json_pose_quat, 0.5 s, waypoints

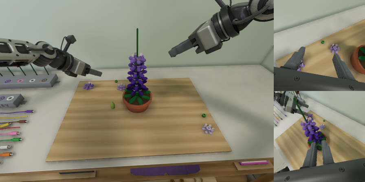R 470 -202 283, 52 53 -67, 71 -70 0, 14. L 652 79 131, 48 -57 -67, -76 -65 0, 70. Base. Head -11 42. Camera 122 -16 460, 73 -14 -67, -19 -98 0
{"right": {"position": [0.470, -0.202, 0.283], "rotation": [0.158, -0.842, -0.353, -0.376], "gripper": 0.014}, "left": {"position": [0.652, 0.079, 0.131], "rotation": [0.171, 0.830, -0.381, 0.369], "gripper": 0.070}, "base": [0.000, 0.000, 0.000], "head": [-0.194, 0.734]}

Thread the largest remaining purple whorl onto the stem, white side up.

{"right": {"position": [0.507, -0.128, 0.362], "rotation": [0.161, -0.839, -0.363, -0.372], "gripper": 0.012}, "left": {"position": [0.688, 0.129, 0.068], "rotation": [0.160, 0.842, -0.356, 0.374]}}
